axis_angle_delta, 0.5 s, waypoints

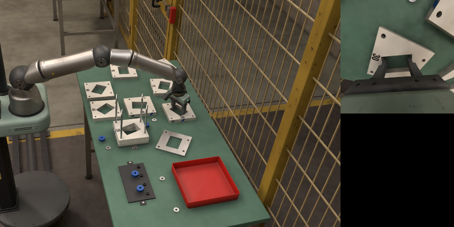R 755 -149 16, 13 8 -99, -50 87 1, 56. Base. Camera 105 -1692 1281, 29 74 -61, 95 -29 10

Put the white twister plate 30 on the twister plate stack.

position: -0.7 -0.4 4.8; rotation: -0.02 -0.06 -1.00 3.2; gripper: 7.0
